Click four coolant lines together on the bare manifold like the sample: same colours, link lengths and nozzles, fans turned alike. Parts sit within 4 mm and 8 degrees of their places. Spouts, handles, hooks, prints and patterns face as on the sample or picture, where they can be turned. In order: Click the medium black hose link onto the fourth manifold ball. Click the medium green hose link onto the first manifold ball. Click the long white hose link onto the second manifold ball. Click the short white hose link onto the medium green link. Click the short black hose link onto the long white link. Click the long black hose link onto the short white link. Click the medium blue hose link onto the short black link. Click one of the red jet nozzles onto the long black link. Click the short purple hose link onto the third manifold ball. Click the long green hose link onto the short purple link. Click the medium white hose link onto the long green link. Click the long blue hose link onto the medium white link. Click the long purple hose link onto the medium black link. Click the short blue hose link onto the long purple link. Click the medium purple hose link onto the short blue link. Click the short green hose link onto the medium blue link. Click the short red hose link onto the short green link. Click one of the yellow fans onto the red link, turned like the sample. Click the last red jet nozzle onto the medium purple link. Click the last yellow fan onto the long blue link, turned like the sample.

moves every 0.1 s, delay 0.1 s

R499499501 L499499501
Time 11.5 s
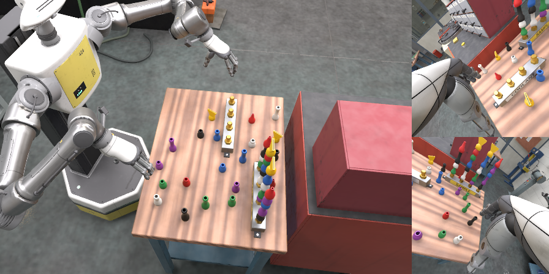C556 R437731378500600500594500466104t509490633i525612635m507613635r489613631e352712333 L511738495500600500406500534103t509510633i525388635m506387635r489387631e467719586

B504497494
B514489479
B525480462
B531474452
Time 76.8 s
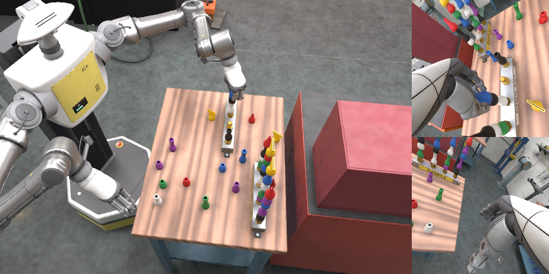C556 R426731349500600500587500452104t509490633i525612635m507613635r489613631e335712317 L525749470507598520453485587021t515471634i525433635m506435635r489453560e483720562

L500511501501500501500t504464486
L500504501t504463486
L500503501t504463487
Lt504463486
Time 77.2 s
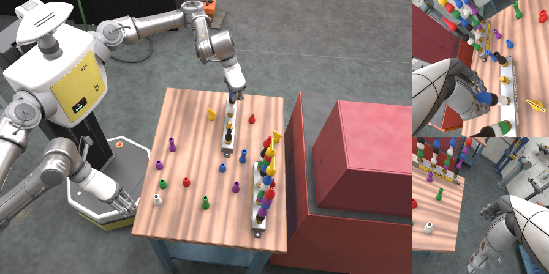C556 R426732348500600500587500452104t509490633i525612635m507613635r489613631e336712317 L525749470507597521454484587022t515472634i525434635m505436634r489453560e483720561

L499503502t504463486
Lt504463486
L499503501t504464486
L499500501t504464486
L499498501t503472491i499511496m500511495
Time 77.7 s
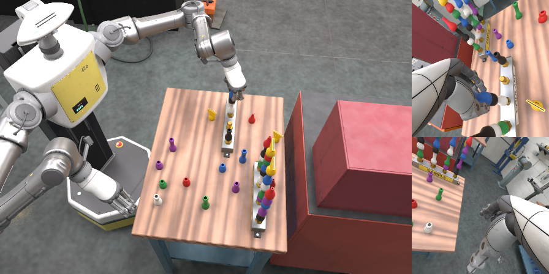C556 R426731348500600500587500452104t509490633i525612635m507613635r489613631e335712317 L525749470507598521454484587021t515472634i525433635m505435634r489453560e483720562

L499499501t501490498i500504499m500504498
L499500501t500501500i499500500m500500499
L499498501498500499500i499499500m500500499
L499494501496500498500t500501500m500499500
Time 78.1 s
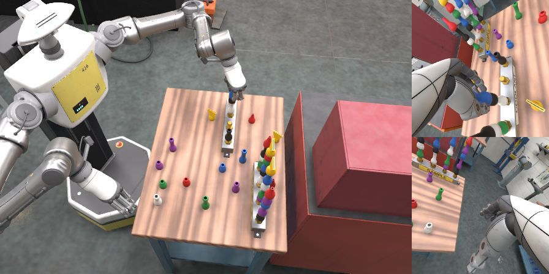C556 R426731348500600500587500452104t509490633i525612635m507613635r489613631e335712317 L525749470506598521454484587024t515473634i525432635m505434635r489453560e483720562

L499485502495501499500i500499500
L499476503496501501500t500502500i500497500m500497500
L498466509495502502500t499505500i500493500m500491500r500501503
L497461518494503502500t499506500i501490500m501488501r500503506
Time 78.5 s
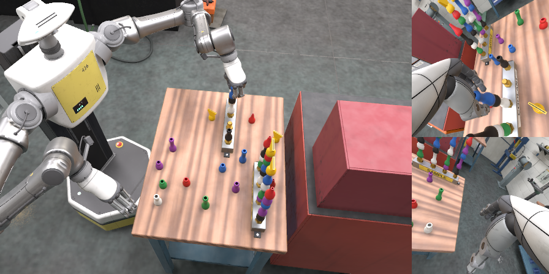C556 R426731348500600500587500452104t509490633i525612635m507613635r489613631e335712317 L525744470507599515454490588026t514474634i525431635m505433635r489453560e482718564

L496463531494503503500t500503500r500503507
L494470542494503504500r500502507e476477533
L494479545494503504500t500499500r500501505e470478537
L494487541495503503500r500500504
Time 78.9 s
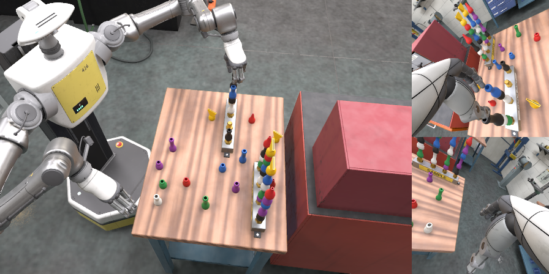C556 R426731348500600500587500452104t509490633i525612635m507613635r489613631e335712317 L524730481504600507459495591042t514479634i526421635m506421635r489456567e475709575

L496493531496503503500m500499500
L497496522
L498498511499501501500
L498499504
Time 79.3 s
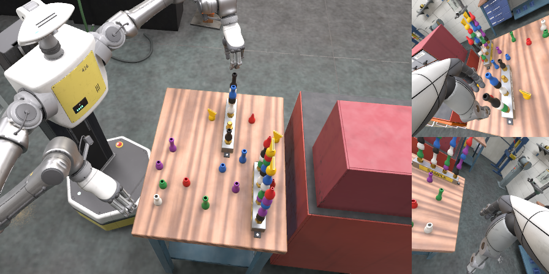C556 R426731349500600500587500452104t509490633i525612635m507613635r489613631e335713317 L522726494501600500462500593041t514478634i526421635m506420635r489456571e465702585

hold
hold
R498497500 L499497500
R498492500e501494500 L499492501e502495498
R499485500e502487500 L499485501e502488498
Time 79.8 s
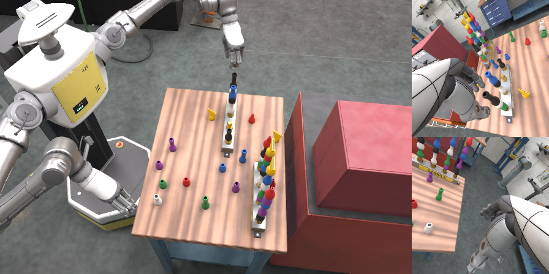C556 R426731348500600500587500452104t509490633i525612635m507613635r489613631e336712317 L522725495500600500463500593042t514478634i526421635m506420635r489456571e464701586

R499478501e504482500 L498478501e503484498
R499475501e503479500 L498475500e503481498
R499476500e502478500 L499476500e503479498
R499477500e501478500 L499476500e502479498
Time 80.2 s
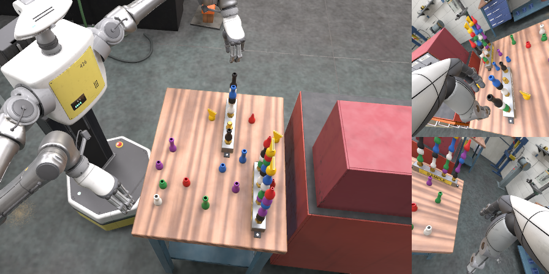C556 R426723349500600500587500452104t509490633i525612635m507613635r489613631e336705317 L522717495500600500463500593041t514478634i526421635m506420635r489456571e464694586

R499479500e502481500 L499479500e502482498
R498481500e502484500 L499482501e503485498
R499481501e501482500 L499481501e502483499
R499478501e501479500 L499478501e502480499
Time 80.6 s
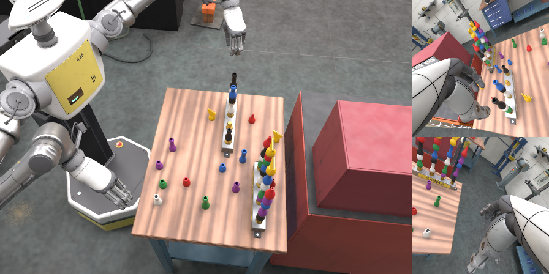C556 R426714348500600500587500452104t509490633i525612635m507613635r489613631e336697317 L522709495500600500463500593041t514478634i526421635m506420635r489456571e464686586

R498477500e501478500 L498476500e502479498
R498480500e501482500 L498480500e502482498
R499484500e502485500 L498484500e502486499
R499490500e500488500 L499490501e501488500
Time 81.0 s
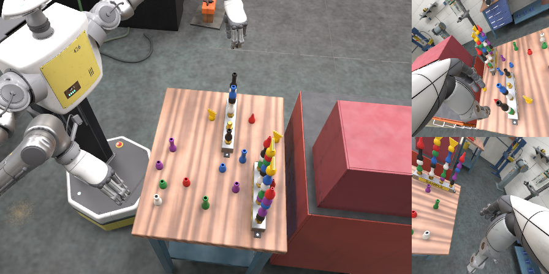C556 R426706348500600500587500451104t509490633i525612635m507613635r489613631e336688317 L522700495500600500463500593042t514478634i526421635m506420635r489456571e464677586

hold
hold
hold
hold
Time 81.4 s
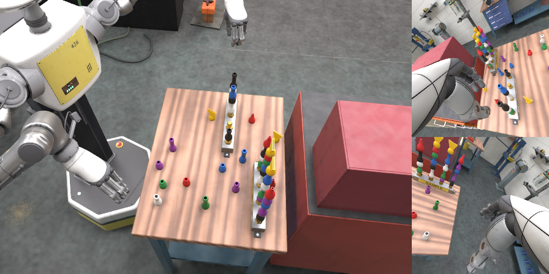C556 R426703348500600500587500452104t509490633i525612635m507613635r489613631e335684317 L522698495500600500463500593042t514478634i526421635m506420635r489456571e464673586

L499498500
B503498497
B511493488
B523486476
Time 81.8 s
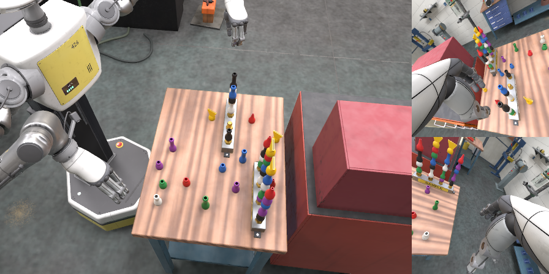C556 R426703348500600500587500451104t509490633i525612635m507613635r489613631e335684317 L522698494500600500463500593042t514478634i526421635m506420635r489456571e464674585

B535478465
B543473457
B548469452
B548469451
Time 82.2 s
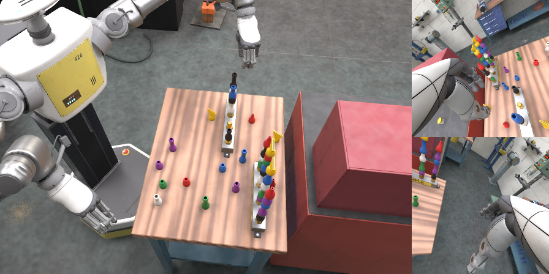C556 R421704324500600500581500442104t509490633i525612635m507613635r489613631e328685306 L532698459500600500473500596042t514478634i526421635m506420635r489456571e482674561

B545471454
B538476460
B529482470
B517489482
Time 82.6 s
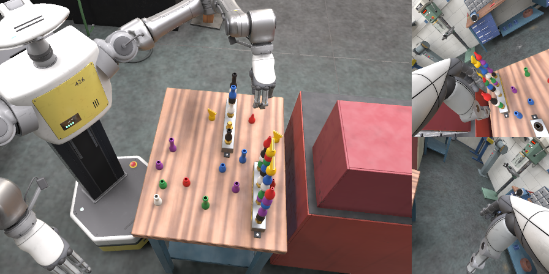C556 R410704297500600501574500432104t509490633i525612635m507613635r489613631e315684291 L538698417500600501486499599042t514478634i526421635m506420635r489456571e501673524

hold
hold
R500497505
hold
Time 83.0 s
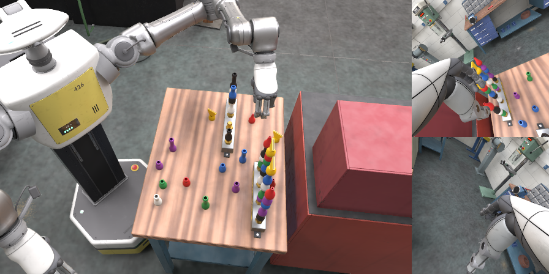C556 R407703295500600500572500431104t509490633i525612635m507613635r489613631e312684287 L538697412500600500488500599042t514478634i526421635m506420635r489456571e505673515

hold
hold
L498499499
hold
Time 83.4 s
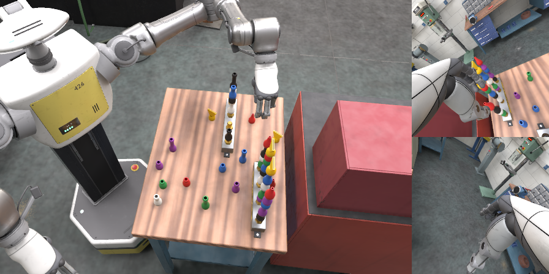C556 R408704294500600500572500431104t509490633i525612635m507613635r489613631e312684287 L538698411500600500488500599042t514478634i526421635m506420635r489456571e505674514

hold
hold
L508506503500501501500
L518513506500501503500
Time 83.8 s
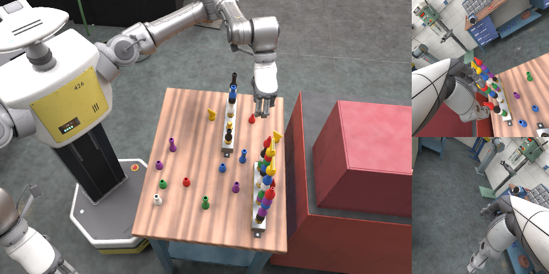C556 R408703294500600500572500431104t509490633i525612635m507613635r489613631e312684287 L538698412500600500488500599042t514478634i526421635m506420635r489456571e505673514

L528521509499501504500
L535528510499502505500
L537534507499502505500
L536538502500502505500
